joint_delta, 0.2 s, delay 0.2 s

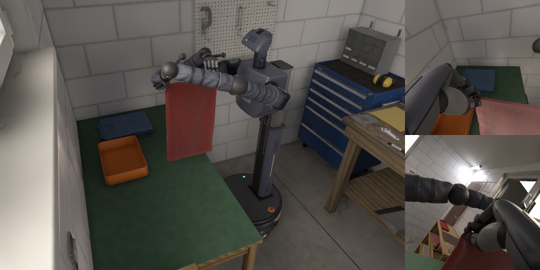R joints 76 39 -39 136 80 -45 28, 344 34 709, 19 74 -64, 15 62 77, 0, tips 14 42 124, 22 52 126, 4 44 124, -13 47 122, -27 49 109. L joints 119 12 -113 32 -11 84 148, 615 27 708, -34 -36 -87, -46 87 -18, 0, tips 16 -40 125, 22 -52 126, 3 -45 124, -12 -47 122, -28 -49 109. Torso joints 744. Base. Camera 1007 1296 1333, -35 -74 -58, -91 42 1

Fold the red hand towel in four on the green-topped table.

R501499500500502500500500t505531484i497479491m501493496r500501500l500500500 L499499500497501502500500t504465482i496521491m502507496r500500500l500500500 B500500500
